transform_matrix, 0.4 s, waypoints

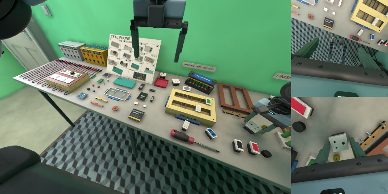R 577 -397 35, 0 0 -100, 78 63 0, 55. L 514 71 332, 0 0 -100, 0 -100 0, 110. Base. Head 15 44. Camera 206 21 457, 70 19 -69, 26 -97 0
right matrix: -0.632 0.775 0.003 0.577 0.775 0.632 0.000 -0.397 -0.002 0.002 -1.000 0.035; gripper: 0.055
left matrix: 1.000 0.000 0.000 0.514 0.000 -1.000 0.000 0.071 0.000 0.000 -1.000 0.332; gripper: 0.110
base: 0.000 0.000 0.000
head: 0.262 0.766

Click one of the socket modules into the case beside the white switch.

right matrix: -0.632 0.775 0.004 0.577 0.775 0.632 0.000 -0.397 -0.002 0.003 -1.000 0.034; gripper: 0.015
